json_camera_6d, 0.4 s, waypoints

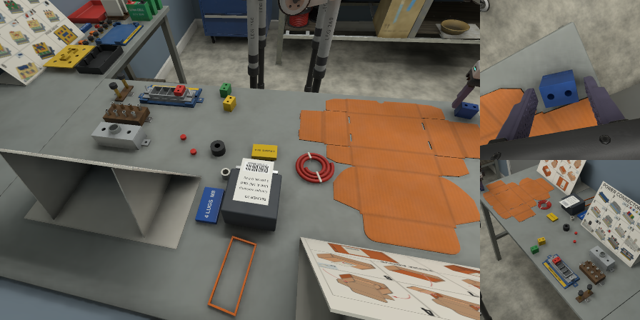R 664 -155 661, 7 58 81, 90 32 -30, 58. Base. Camera 524, -7 -59 -81
{"arm": {"position": [0.664, -0.155, 0.661], "rotation": [0.432, -0.747, 0.505, 0.900, 0.315, -0.302], "gripper": 0.058}, "base": [0.000, 0.000, 0.000]}

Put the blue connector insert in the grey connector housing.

{"arm": {"position": [0.664, -0.155, 0.661], "rotation": [0.432, -0.745, 0.508, 0.899, 0.317, -0.301], "gripper": 0.018}, "base": [0.000, 0.000, 0.000]}
